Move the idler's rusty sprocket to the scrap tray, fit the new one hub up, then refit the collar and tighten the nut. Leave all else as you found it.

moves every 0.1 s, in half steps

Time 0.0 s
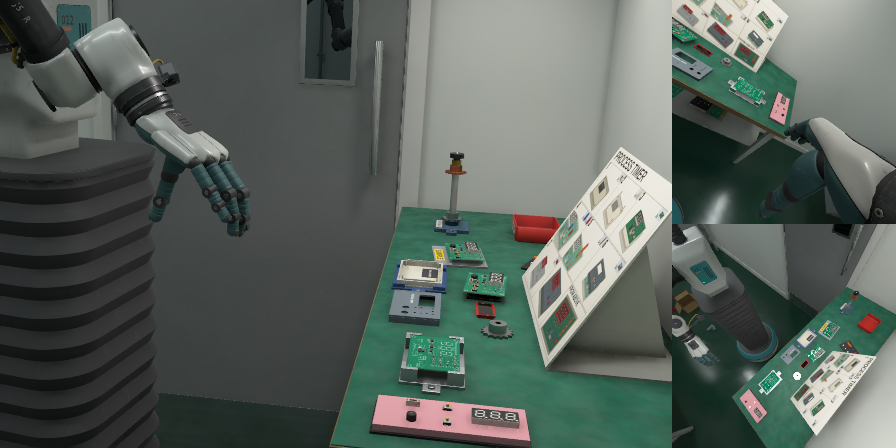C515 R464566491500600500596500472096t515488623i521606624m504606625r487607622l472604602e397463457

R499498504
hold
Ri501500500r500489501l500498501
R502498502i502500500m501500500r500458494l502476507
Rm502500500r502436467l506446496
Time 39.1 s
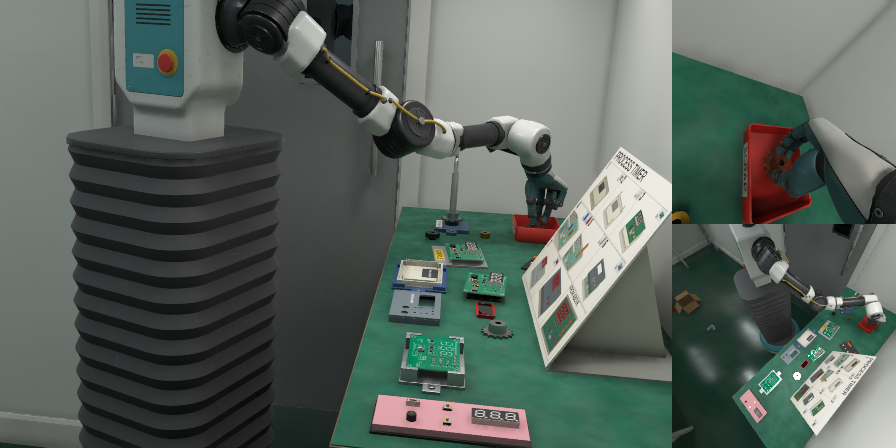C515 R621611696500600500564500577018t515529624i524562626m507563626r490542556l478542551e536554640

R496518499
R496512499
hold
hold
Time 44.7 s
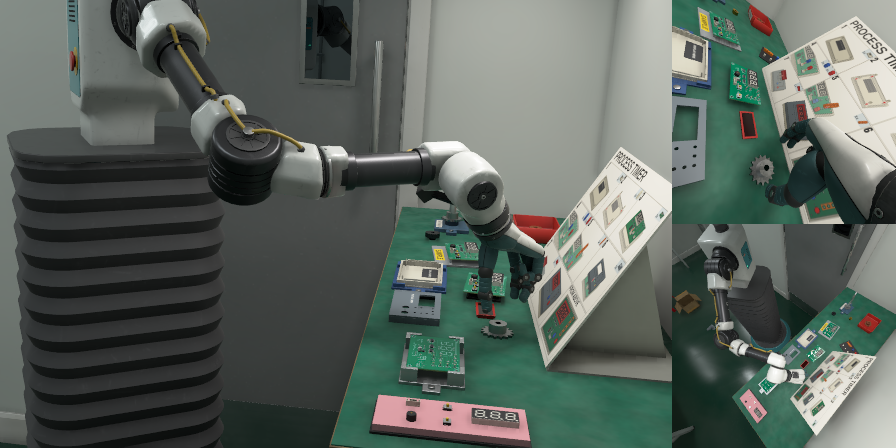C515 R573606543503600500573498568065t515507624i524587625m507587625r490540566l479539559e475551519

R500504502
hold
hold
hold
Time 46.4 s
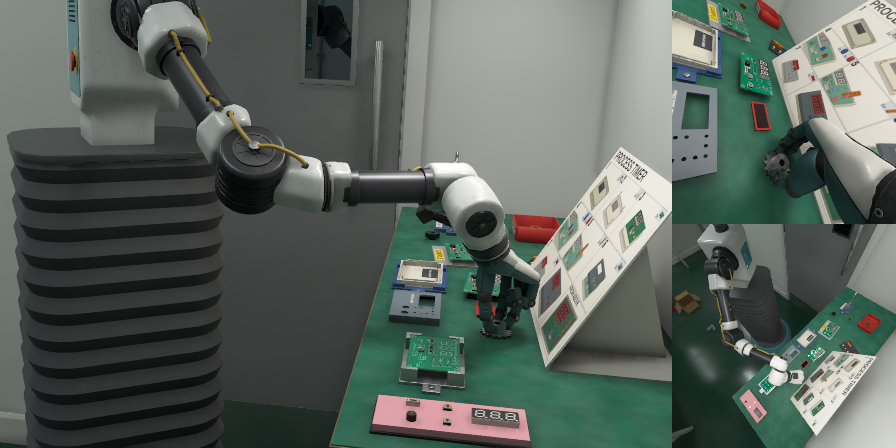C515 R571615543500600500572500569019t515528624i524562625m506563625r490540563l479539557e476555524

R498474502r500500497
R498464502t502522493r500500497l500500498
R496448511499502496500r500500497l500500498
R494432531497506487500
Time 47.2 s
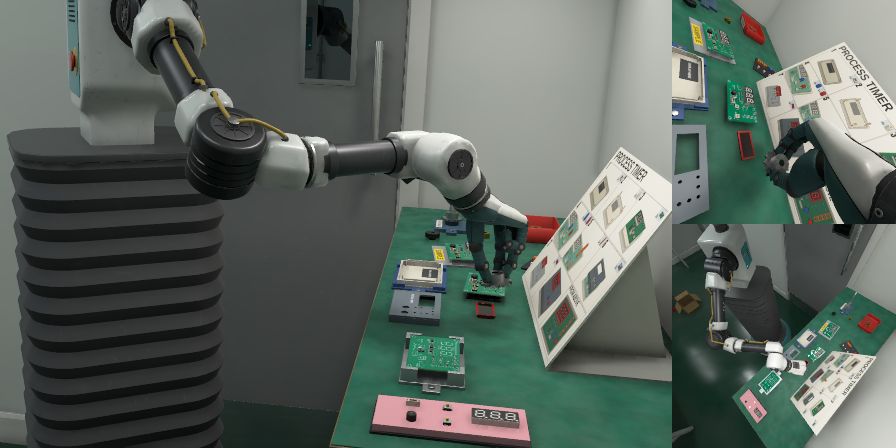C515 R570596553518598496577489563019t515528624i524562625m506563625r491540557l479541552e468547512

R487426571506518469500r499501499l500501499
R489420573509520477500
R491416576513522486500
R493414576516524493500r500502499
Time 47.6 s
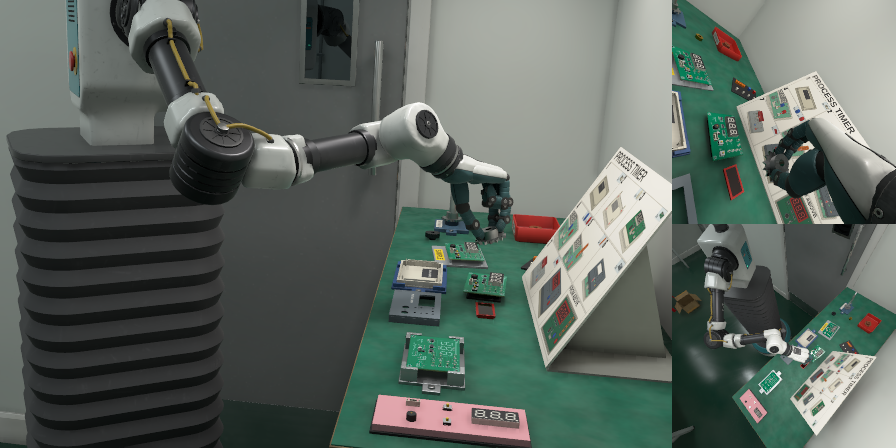C515 R569583564532595498581474553019t515528624i524562625m506563625r490541556l478542551e465550513

R492414578517522497500
R492414578514520501500
R491418576510516502500
R491424574506512501500
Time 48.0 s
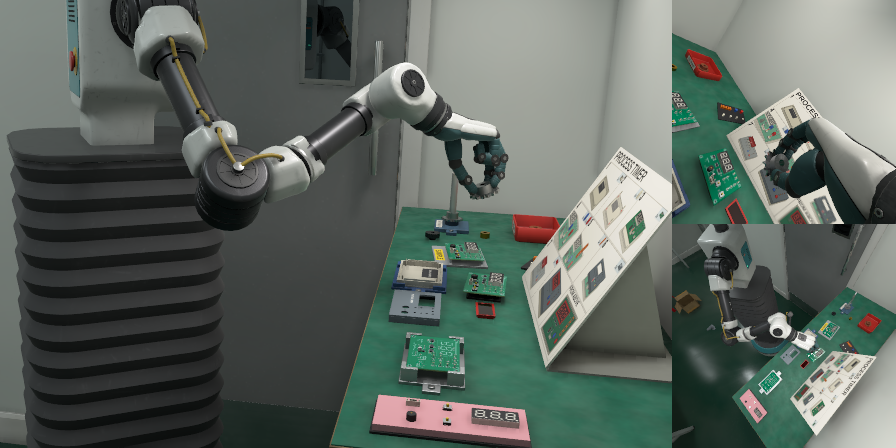C515 R567568579534594503587468538019t515528624i524562625m506563625r490543556l478542551e470564530

R493442556504508501500
R496468530
hold
hold
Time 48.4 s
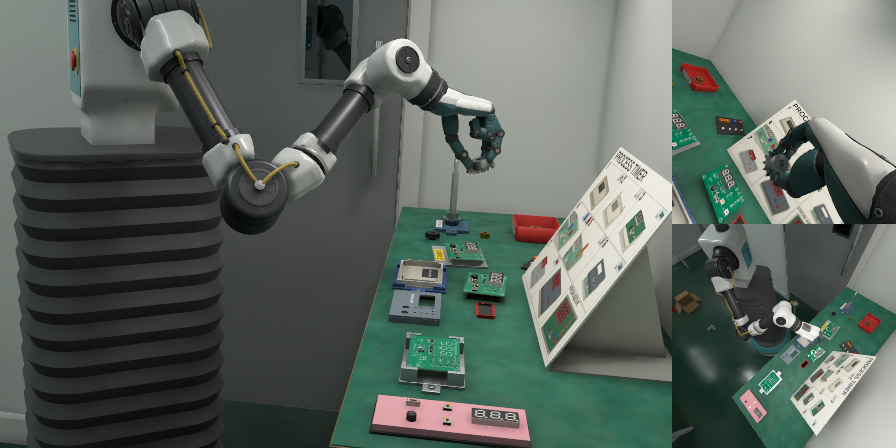C515 R566558588533594503589468533019t515528624i524562625m506563625r490543556l478542551e475570545

R498498500
hold
B503500507
B507501519
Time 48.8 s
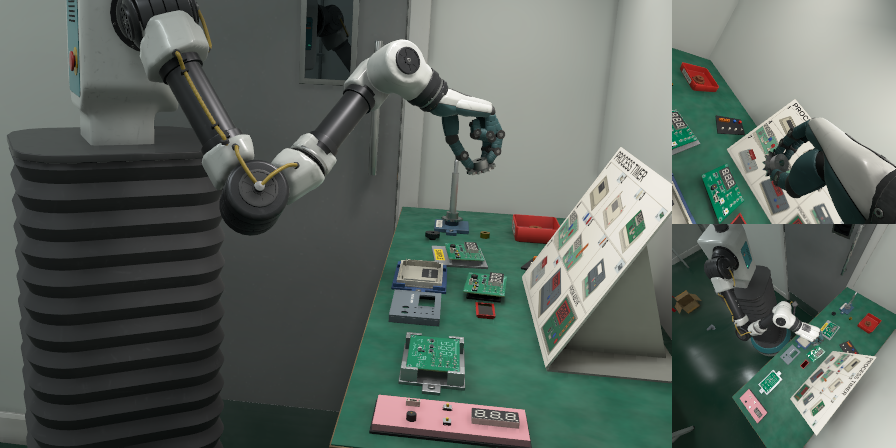C515 R566559588533594504588467534019t515528624i524562625m506563625r490543556l478542551e476570545

B512502533
B516502546
B520503558
B523504567
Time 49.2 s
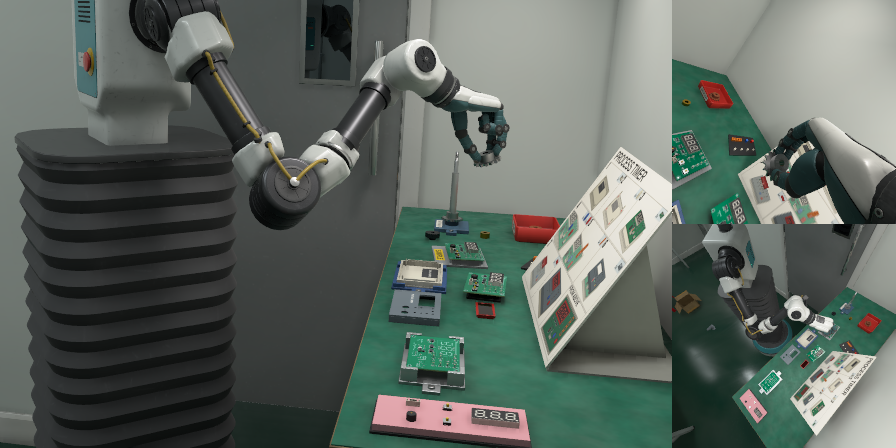C515 R573559611533594508583467544019t515528624i524562625m506563625r490543556l478542551e489570557

B526505573
B527504578
B527505578
B526505577
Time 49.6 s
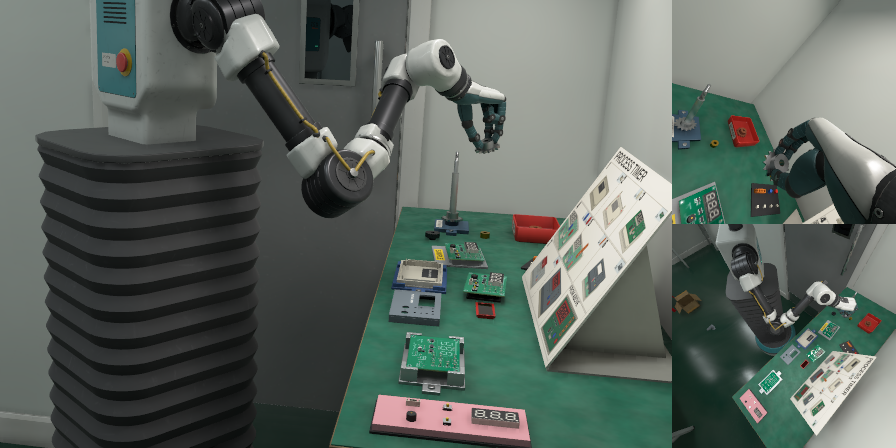C515 R579559653530594514572468562019t515528624i524562625m506563625r490543556l478542551e508570582

B526505573
B523503566
B520503558
B516502547
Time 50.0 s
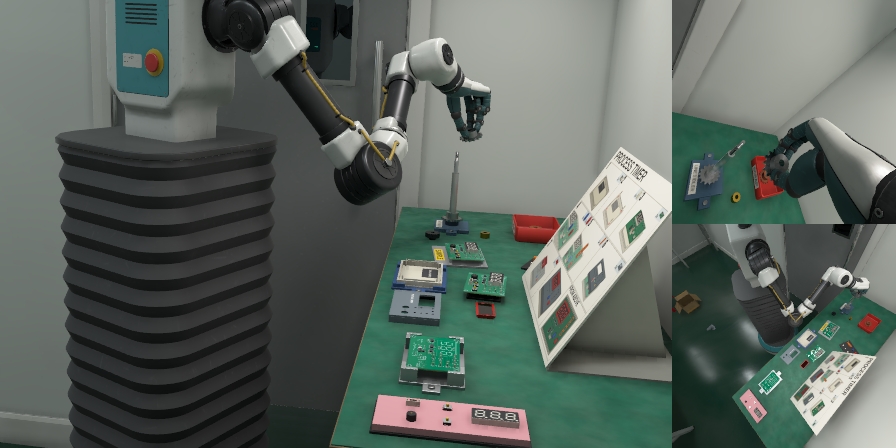C515 R577559688527594519560468573019t515528624i524562625m506563625r490543556l478542551e520570608

B512502534
B507501520
hold
hold
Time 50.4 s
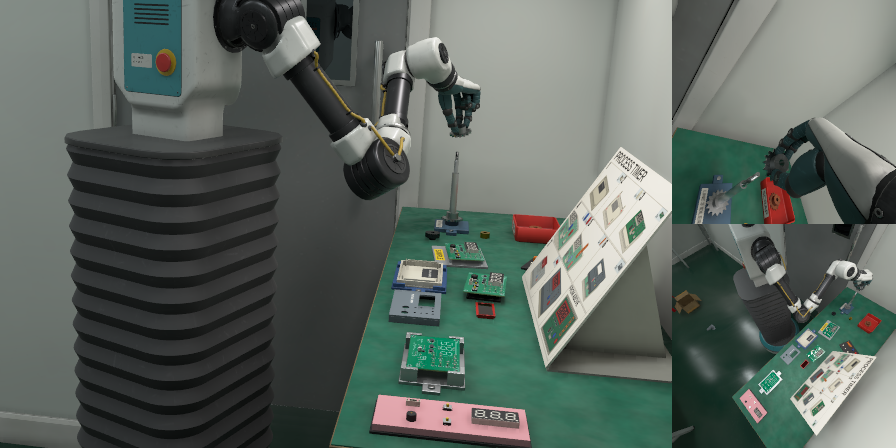C515 R573559705525594522553468578019t515528624i524562625m506563625r490543556l478542551e523570616

hold
hold
hold
hold
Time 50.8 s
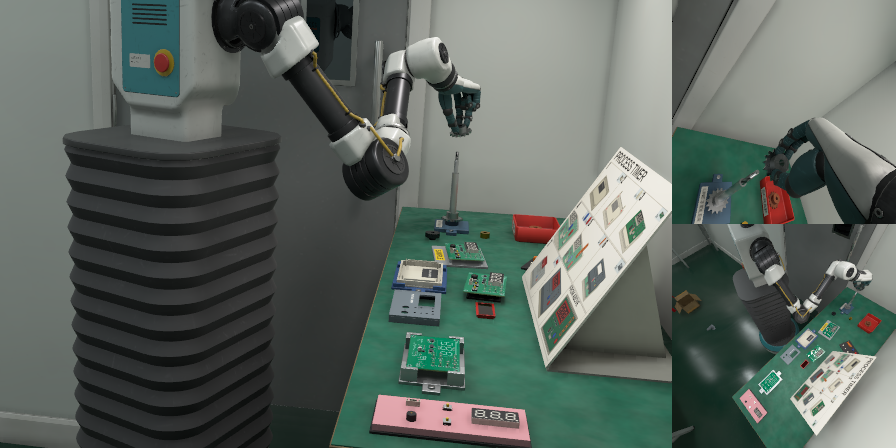C515 R573559704525594522554468578019t515528624i524562625m506563625r490543556l478542551e523570617

hold
hold
hold
R496508507500504502500
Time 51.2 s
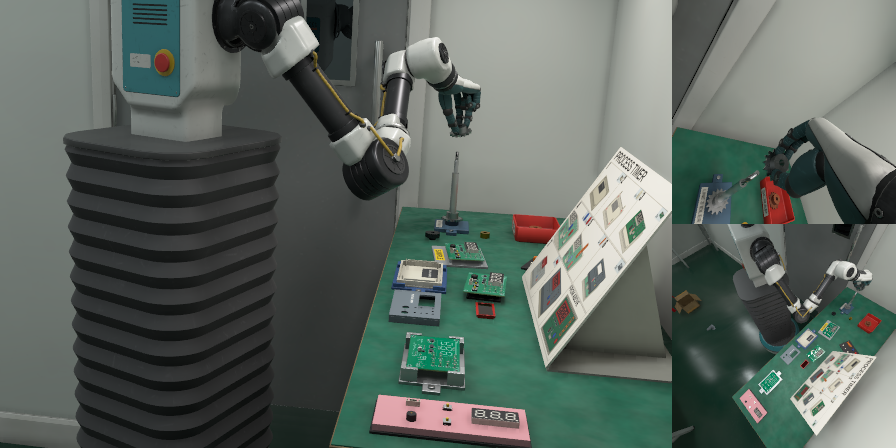C515 R574559704525594522554468578019t515528624i524562625m506563625r490543556l478542551e523570617

R497518516499506506500
R498520518493506513500
R500510512486506520500
R501506506481504523500
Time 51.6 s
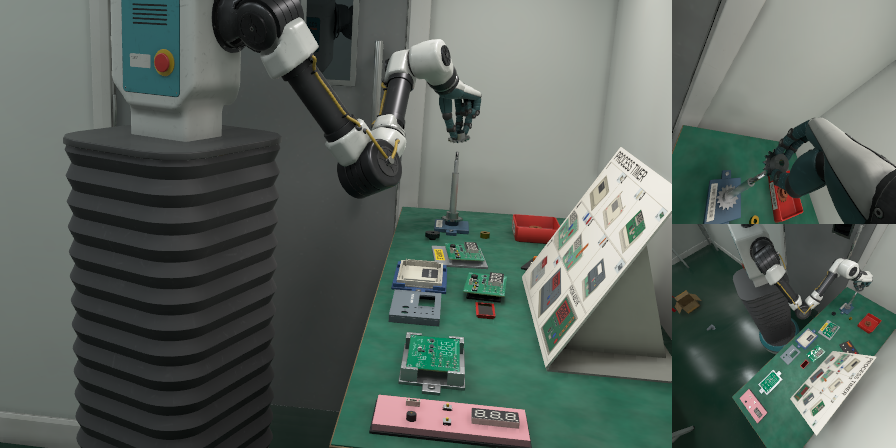C515 R573563706517597515559478577019t515528624i524562625m506563625r490543556l478542551e521571624

R501504504479502524500
R501506504479502524500
R501506504479502524500
R500508502
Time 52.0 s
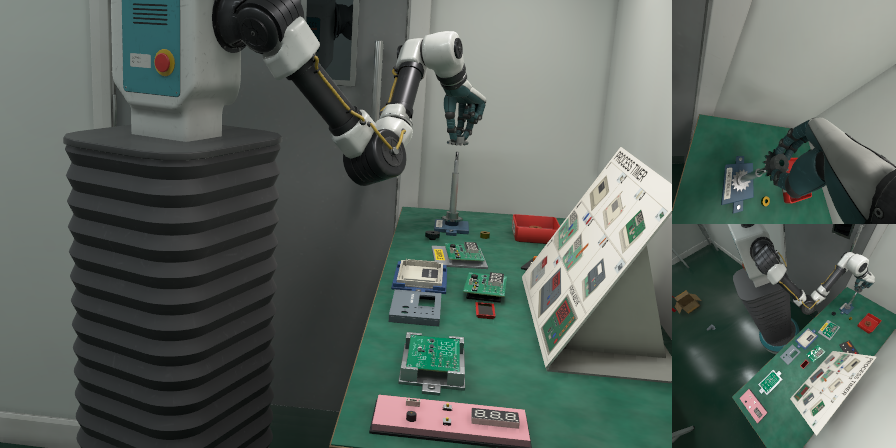C515 R574565707501600501562498578019t515528624i524562625m506563625r490543556l478542551e523568635

R498506500493500507500
R496504499
hold
hold
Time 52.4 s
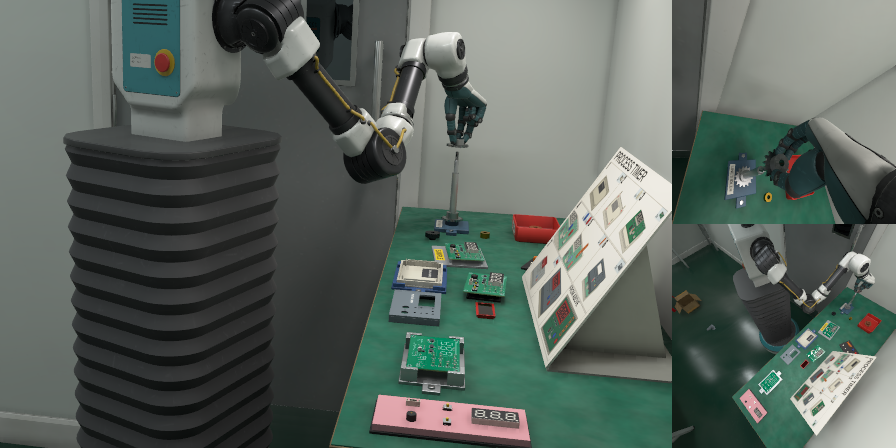C515 R574566707500600500562500578019t515528624i524562625m506563625r490543556l478542551e523567637

Rt501522493i498489497
hold
R496496499
hold
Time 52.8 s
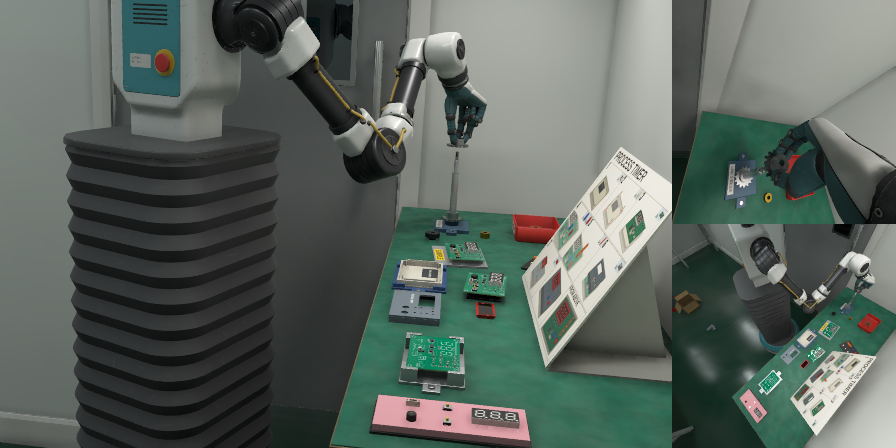C515 R573566707500600500562500578019t514528624i524562626m506563625r490543556l478542551e523567637

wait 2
R498500500
R498506500
R498510500
R496510501
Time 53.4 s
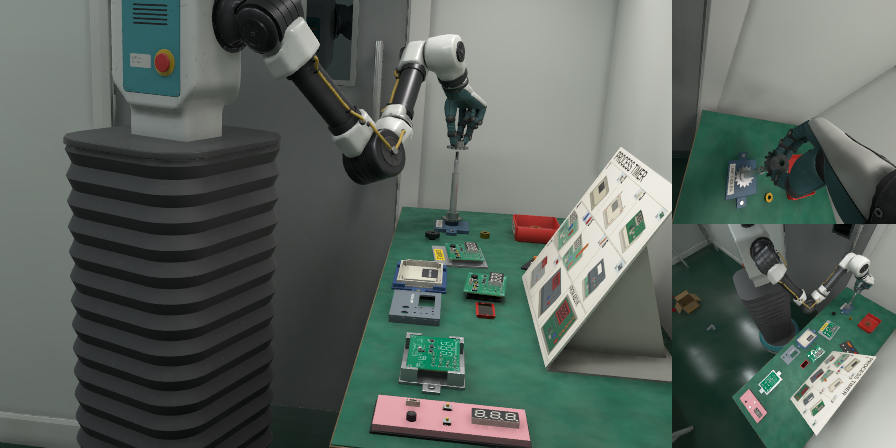C515 R574568707500600500562500578019t514528624i524562626m506563625r490543556l478542551e523568636

R496512501
R496512499
hold
R498500500
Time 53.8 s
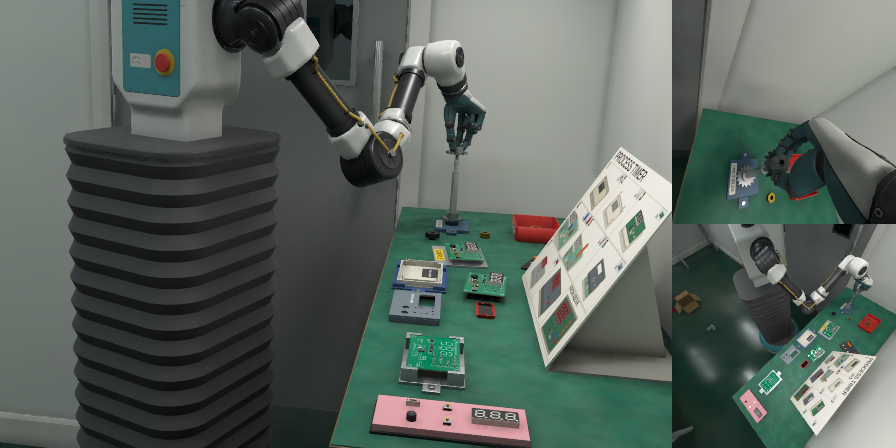C515 R573571707500600500562500578019t514528624i524562626m506563625r490543556l478542551e522569635

R498496500
hold
hold
R496510499
R496524499
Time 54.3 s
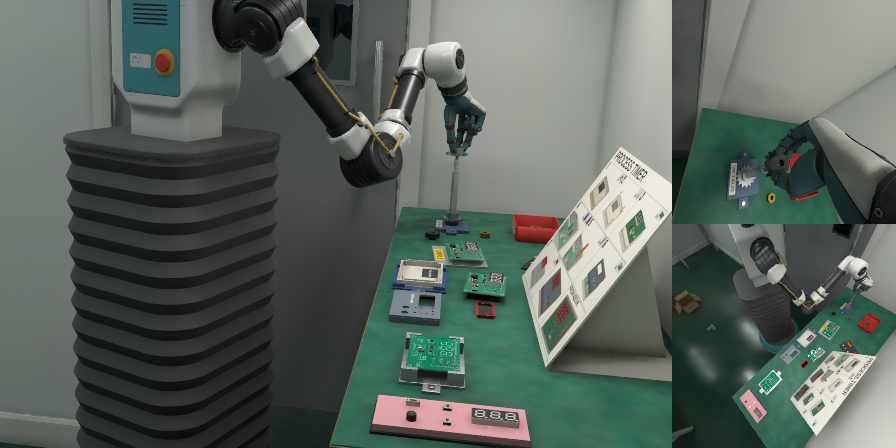C515 R574572707500600500562500578019t514528624i524562626m506563625r490543556l478542551e521569635

R496534499
R496532499
R496532499
R496532499
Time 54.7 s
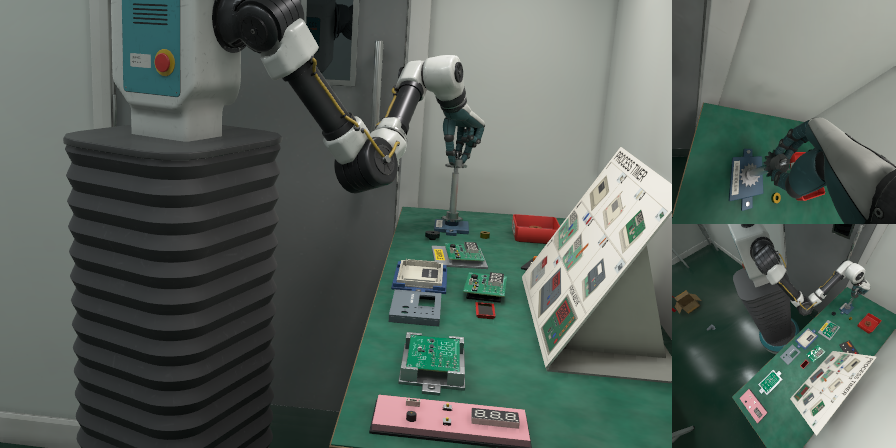C515 R574578707500600500562500578019t514528624i524562626m506563625r490543556l478542551e519571633

R496526499
R496516499
hold
hold
R496500499500500500500t502517495i499491497m500492497
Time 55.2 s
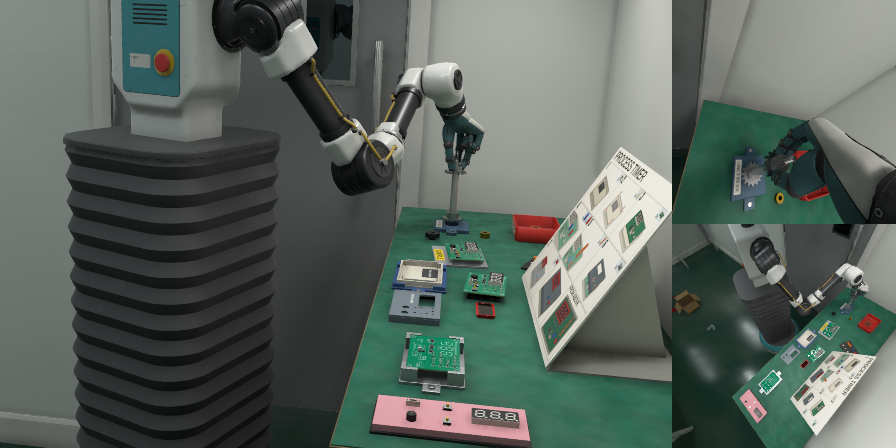C515 R574582707500600500562500578019t514528624i524562626m506563625r490543556l478542551e518572631

R496496499t501506499i500497499m500497499
R496488499t500499500i500501500m500501500
R496474499t500497500i499503500m500503500
R498452502t500495500i499505500m500504500
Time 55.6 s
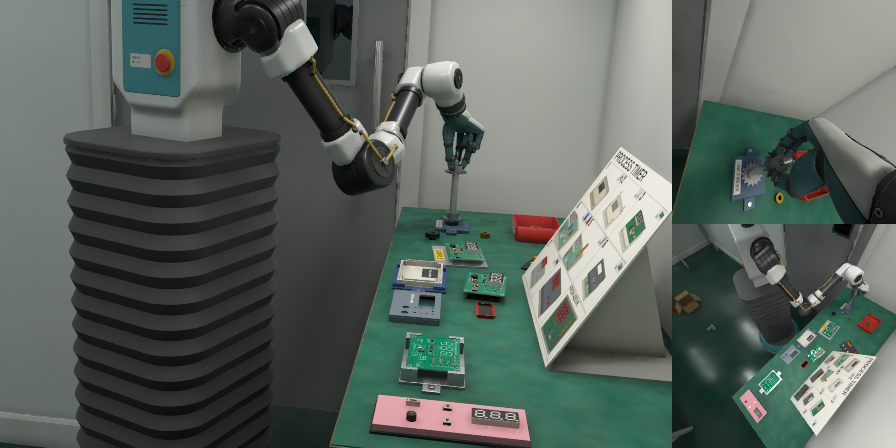C515 R574581707500600500562500578022t514527624i524564626m506565626r490543556l478542551e518572632

R501438496502500498500t501483500i500519499m500517499r500498504l500499504
R522452474506500491500t501483500i500520500m500519500r500499504l500499503
R541480447511500484500r500498507l501498506
R555520430515502477500l500500503
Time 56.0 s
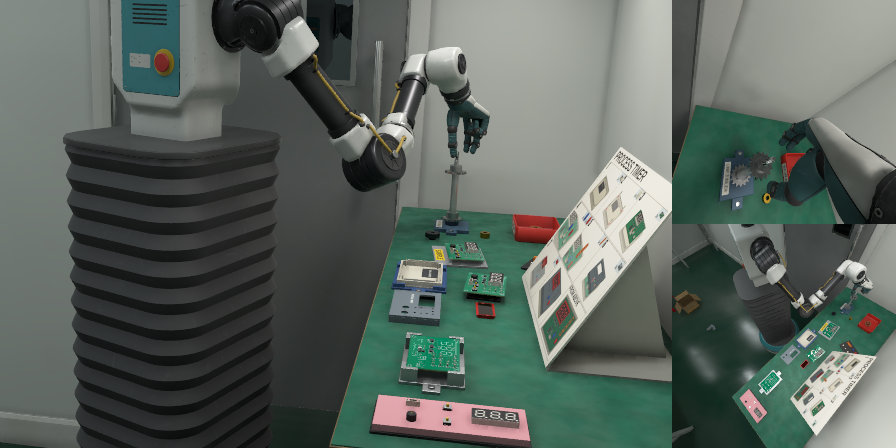C515 R578573703505600503562494578058t515510624i524584626m507583626r490541560l478540554e524569625

R553550431518500473500i500501500r500500504l500500503
R542578443r500500502l500500502
R533592458504500493500r500500502
R526600473492500511500r500500502
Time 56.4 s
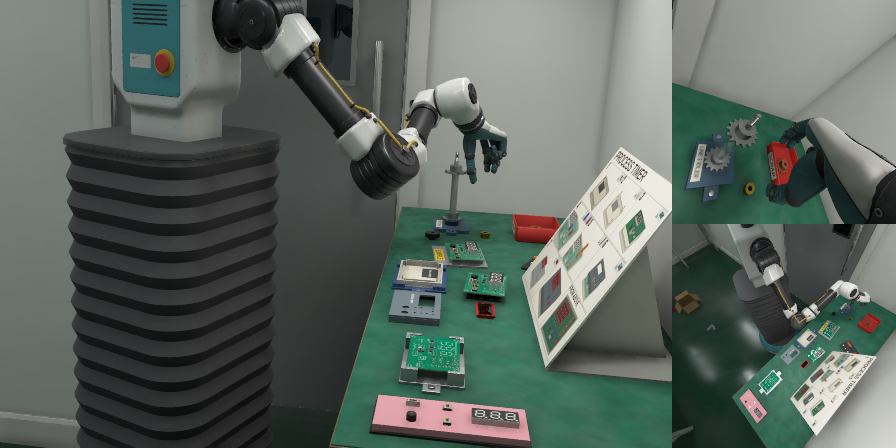C515 R587586691517598511561481577062t515508624i524585626m507585626r490541564l478540558e526566601

R522606484485500523500r500500502l500500501
R516600493484500527500
R509588498487500522500
R502554500492500511500
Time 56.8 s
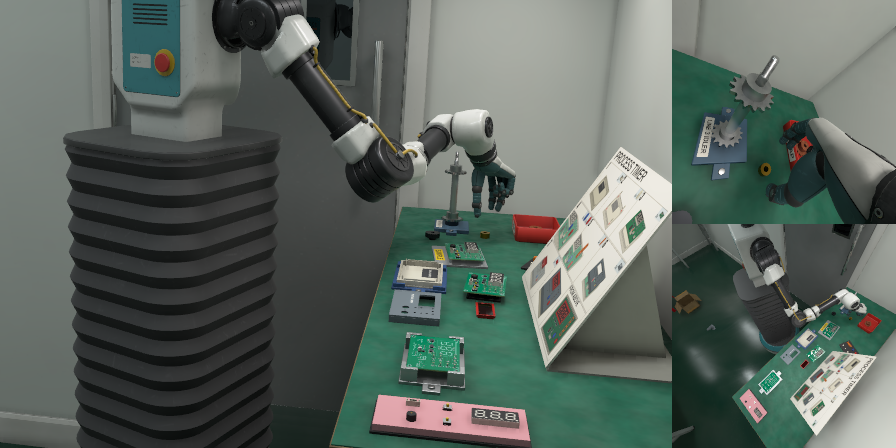C515 R590605689502600502562497578062t515508624i524585626m507585626r490541566l478540559e524568607

R498522500l501499501
hold
R496496499500500500500
hold
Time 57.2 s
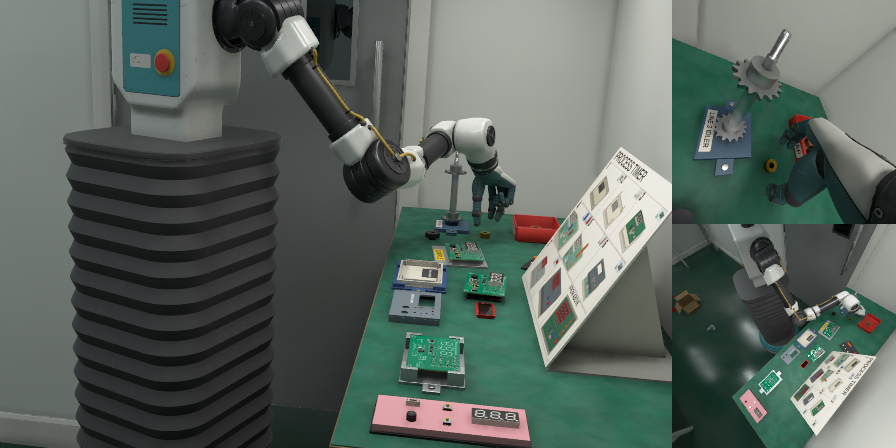C515 R590608689500600500562500578062t515508624i524585626m507585626r490541566l479539560e523569609

hold
R498518500t500513501i500489500m500488500
R500538500
R498546500t500512500i500488500m500488500
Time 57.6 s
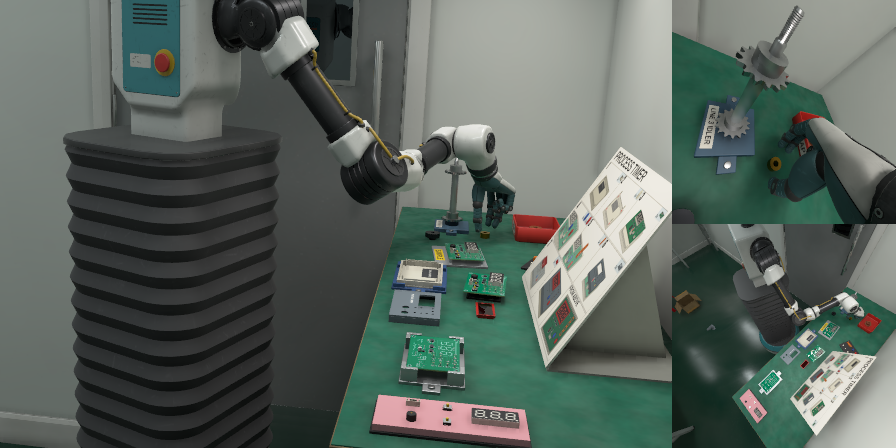C515 R590613689500600500562500578041t515519625i524575626m507575626r490541566l479539560e522570610

R498532500t500510500i500487500m500487500
R498516502t500511500i500487500m500487500
R498506500t500510500m500489500
Rt500505499i500493499
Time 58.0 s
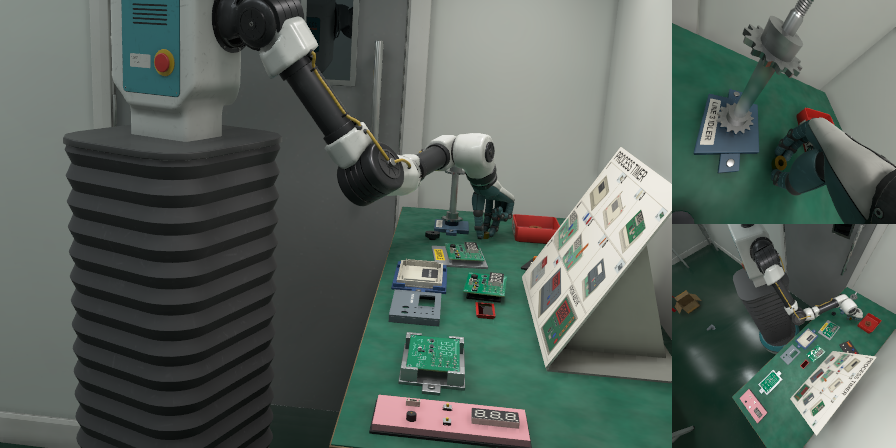C515 R590617689500600500562500578018t515529625i524562626m507561626r490541566l479539560e521572611

Rt500506499
Rm500497498
Rt501510498i499496499m499495498r500500497l500501498
Rt502515496i499494498m499493497l501500497
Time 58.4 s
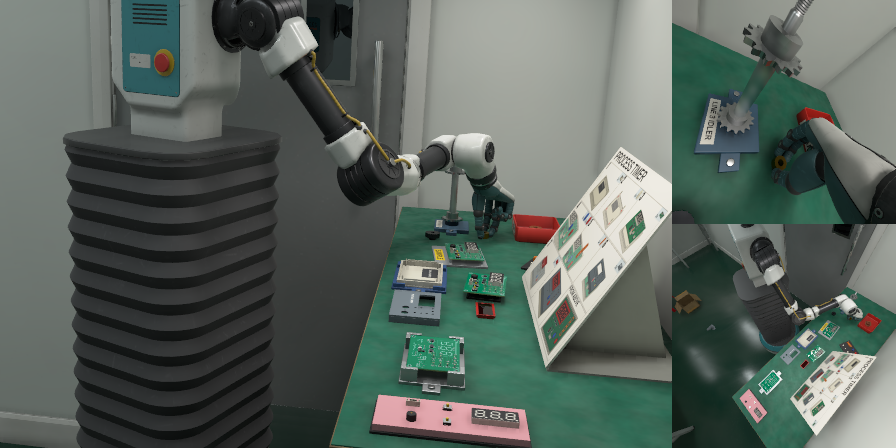C515 R590617689500600500562500578014t515530625i524560625m506560625r490541565l479539559e521571611

R498494500t502515495r500500497
R498488502t501515495i499492497m500493497r500500497l501500497
R498476502t500510497i499494498m500495498r500500497
R498466502r500500497l500500498
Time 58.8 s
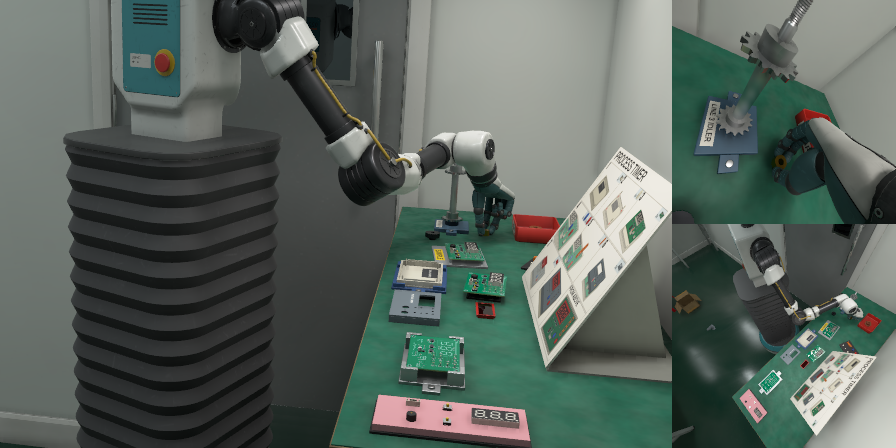C515 R590615689500600500562500578013t515532624i525560625m506559625r490540562l479539555e521571611

R496444499503500495500r500500497l500500498
R494418501509500486500l500500498
R492398500513500476500r500501497l500501498
R487392503519500469500
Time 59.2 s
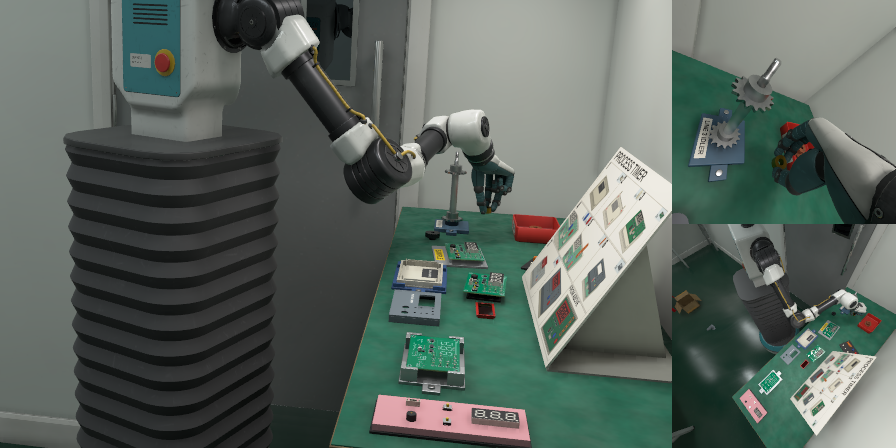C515 R590600689510599506562489578013t515532624i525560625m506559625r490541558l479540553e524568604

R480390508521500468500
R475388513521500468500i498493498r499501498l500501499
R472382525514500482500t501512497m500494498
R472386535501500504500t501513496i498492497l500501499
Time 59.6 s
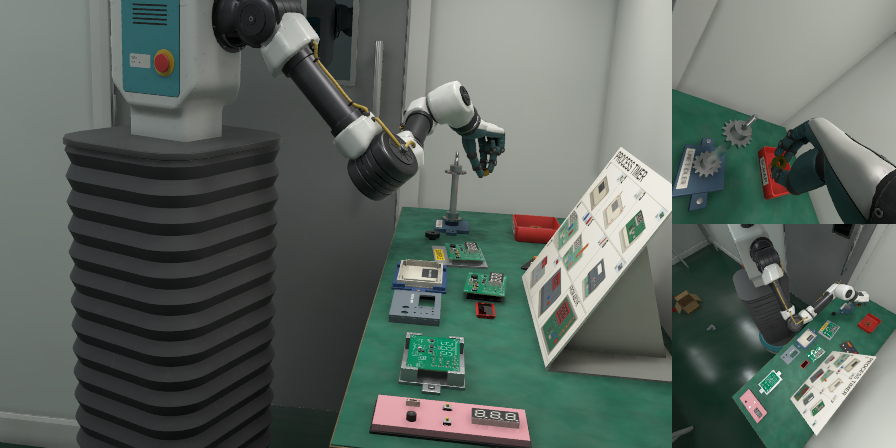C515 R587581691527595517559470575013t515531624i524559625m506559625r490542557l478541552e525565596

R468394545487500524500t502514496m500493498r500502499l500501499
R460412553479500532500
R453442560479498534500t502515496i498492498
R448484563479498530500m500494497
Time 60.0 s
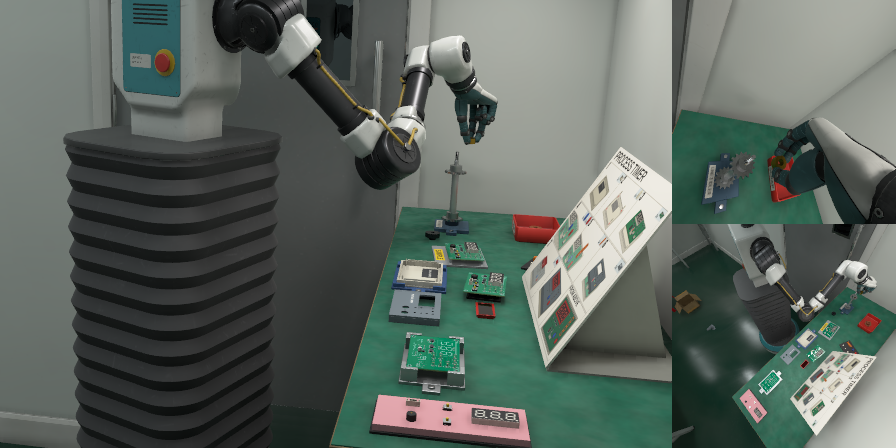C515 R580565700509599508562488577013t515531624i524559625m506559626r490543556l478542551e529565621

R455512550483498521500t501512496i498493498m500495497
R472520529t500509497i499494498m500496498
R491512506t500508498i499495498m500497498
Rt501509498
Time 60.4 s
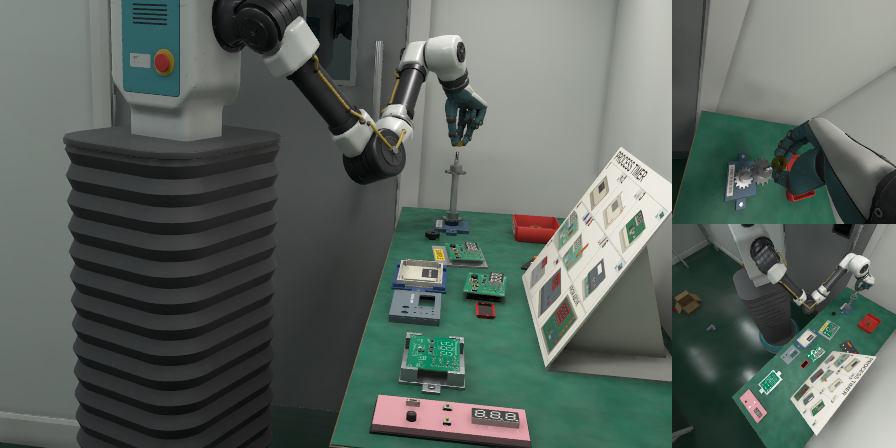C515 R574568707500600500562500578013t514531624i524559625m506559625r490543556l478542551e523567636

Rt501511497i499494498m500496498
hold
hold
hold
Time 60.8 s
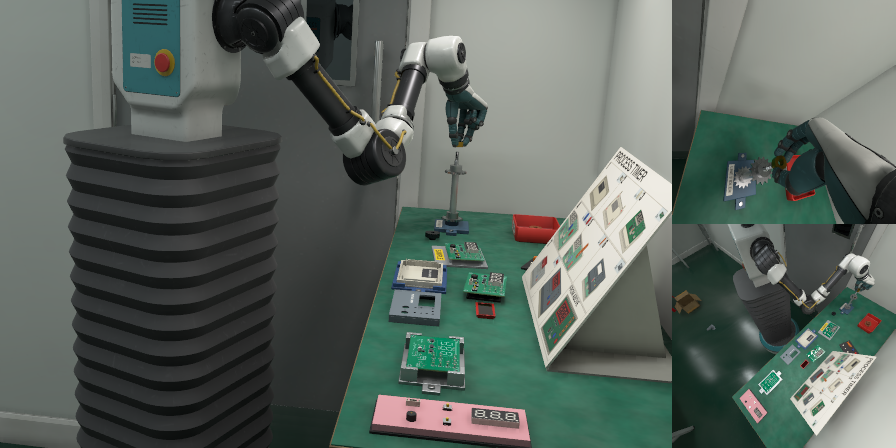C515 R574568707500600500562500578013t514531624i524559625m506559625r490543556l478542551e523568635

hold
hold
R496500499
R494506499
R494510499
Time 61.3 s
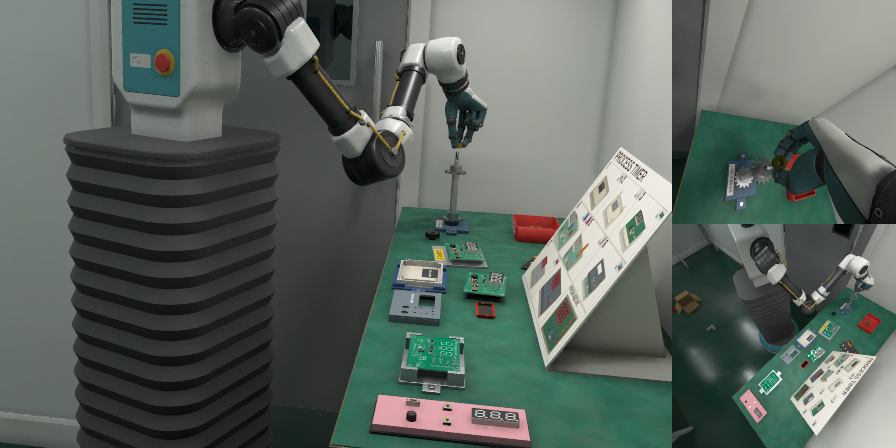C515 R574569707500600500562500578013t514531624i524559625m506559625r490543556l478542551e523568635

R496512499
R498512500
R498512500
hold
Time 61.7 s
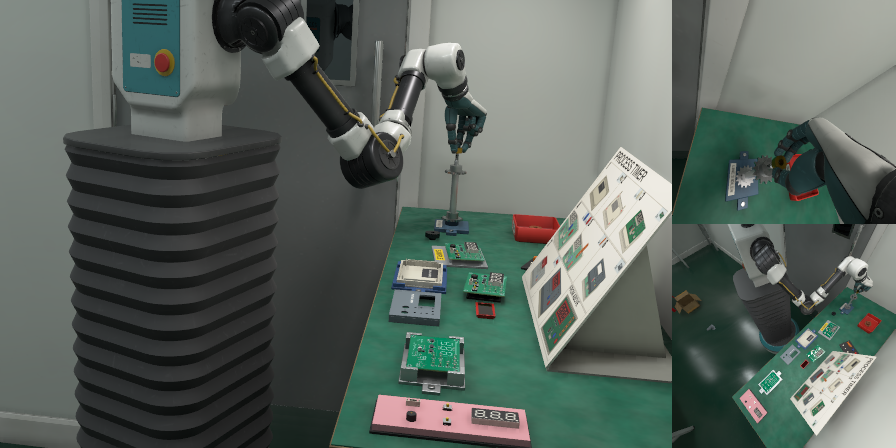C515 R574572706500600500562500578013t514531624i524559625m506559625r490543556l478542551e522569634

hold
hold
R496508499
R496520499
R496528499
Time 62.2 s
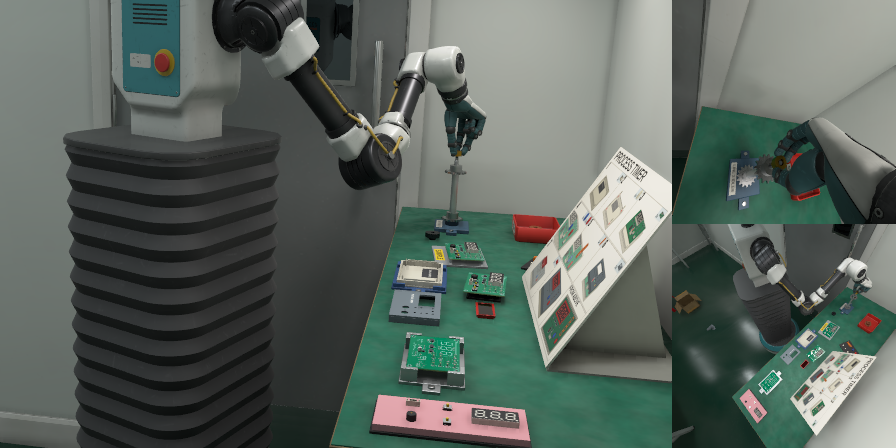C515 R574574706500600500562500578013t514531624i524559625m506559625r490543556l478542551e521570633

R498526500
R498520500
R498514500
hold
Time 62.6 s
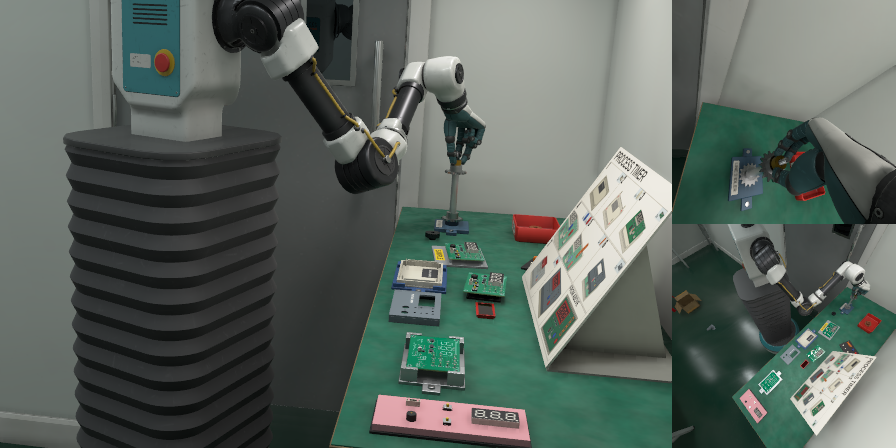C515 R574579706500600500562500578013t514531624i524559625m506559625r490543556l478542551e519571632

R496500499
Ri498493498m500496499
hold
Rt502512497i498492497m500495498
R498498500t501506499i499496499m500497499
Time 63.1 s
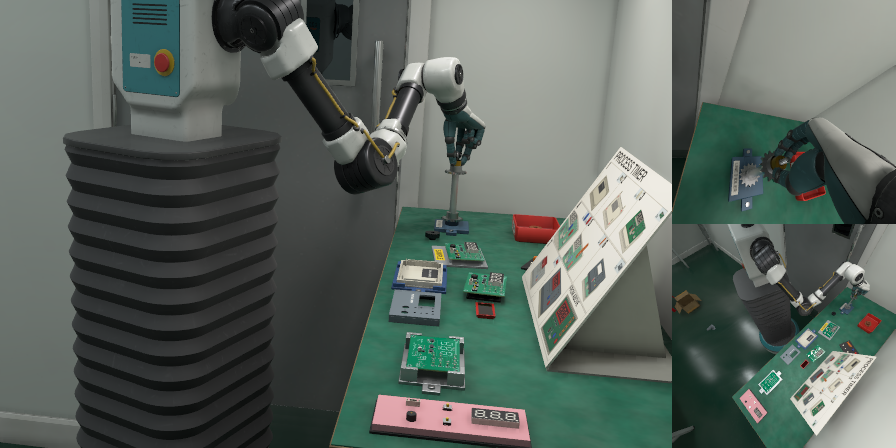C515 R574579706500600501562499578013t514531624i524559625m506559625r490543556l478542551e519571631

Rt500501500i501500500m500500499
R498492500t500498500i500502500m500502500
R498486500t500496500i500504500m500505500
R498474500t500490499i500512499m500512500r500499502l500499501
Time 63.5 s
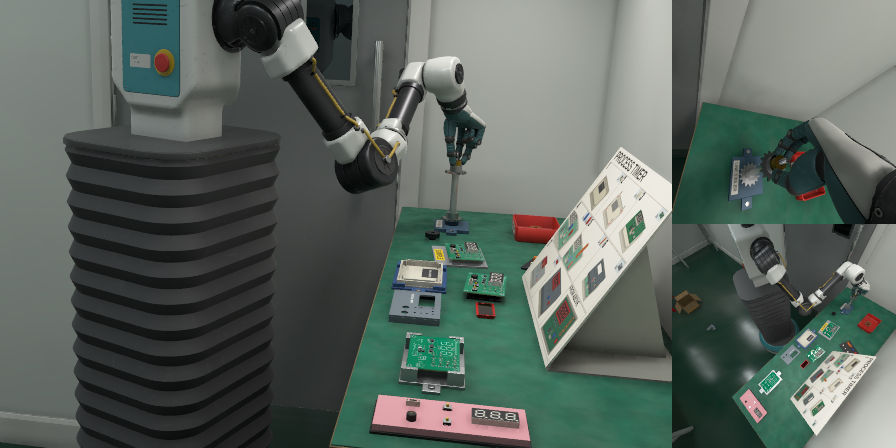C515 R574579706500600500562500578016t514529625i524561626m506561625r490543556l478542551e519571632

R496460499t501478499i499525499m500524499r500496504l501497503
R489452485503502496500t501478500i500525500m500524500r500499505l500499504
R475452462509502487500t501485500r500499503l500499503
R463472439514500480500i500506500r500501505l501499506
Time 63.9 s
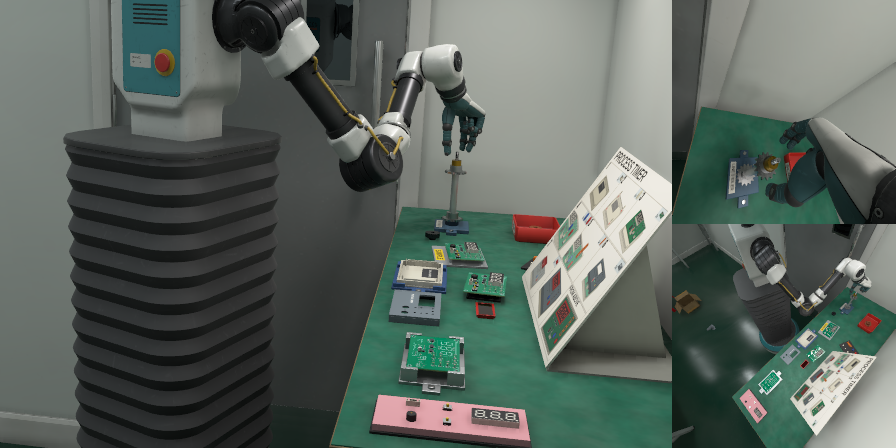C515 R573571704503600502563496578065t515507624i524587625m506587625r490541560l478540554e522570629

R456500428520500473500
R454530427522500474500
R453554431519500475500r500500502
R456574438511498484500r500499501
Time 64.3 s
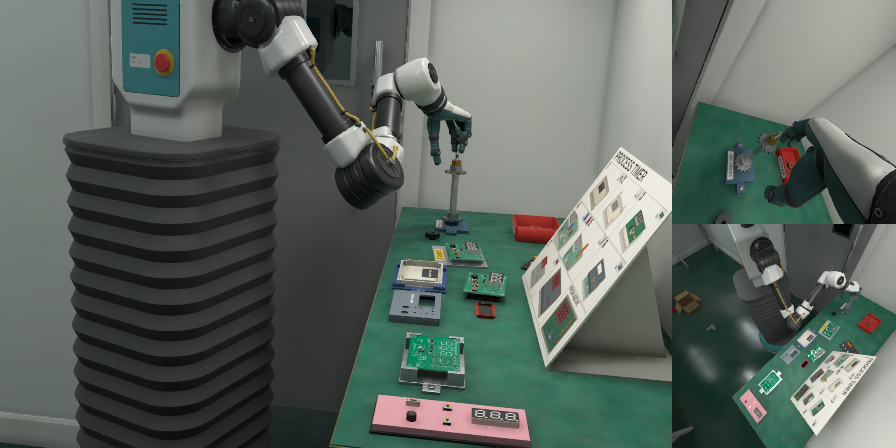C515 R566575690520597515561476576068t515506624i524588625m506588625r490541564l479539559e519570596

R463588452498498502500r500499501
R475596464486500518500r500499501
R486598479478500528500
R493594486477500530500
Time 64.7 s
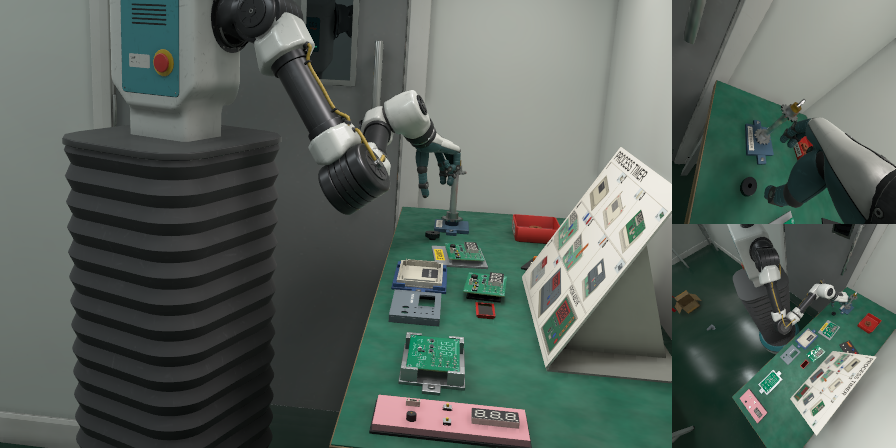C515 R560592682514599510562484577068t515505624i524588625m506588625r490540566l479539559e513569585

R497590493480500527500
R496576497486500520500
R498544502
R498514502
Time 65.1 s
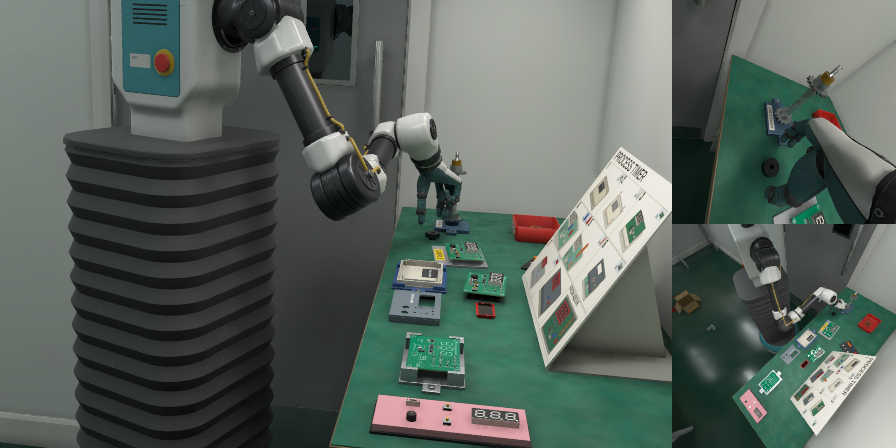C515 R559607680500600500563500578068t515505624i524588625m506588625r490540566l479539559e509574591

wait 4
R500498502
hold
hold
R500498502
hold
hold
